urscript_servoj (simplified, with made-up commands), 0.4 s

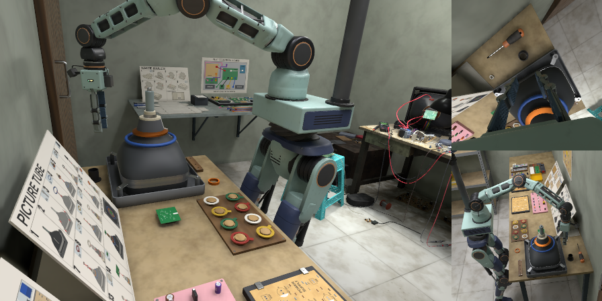R joints 3 64 -41 64 40 66 -21, 615 -243 203, -2 1 -100, -37 -93 0, 46. Torso joints 426. Base. Camera 674 794 480, -44 -83 -34, -89 45 6
servoj([0.0463, 1.1209, -0.7132, 1.1123, 0.6990, 1.1557, -0.3702])
rq_move(170)
set_torso([0.426])
set_base([0.000, 0.000, 0.0000])

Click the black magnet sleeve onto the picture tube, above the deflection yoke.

servoj([0.1345, 1.3384, -0.6552, 0.8598, 0.7200, 1.1269, -0.2975])
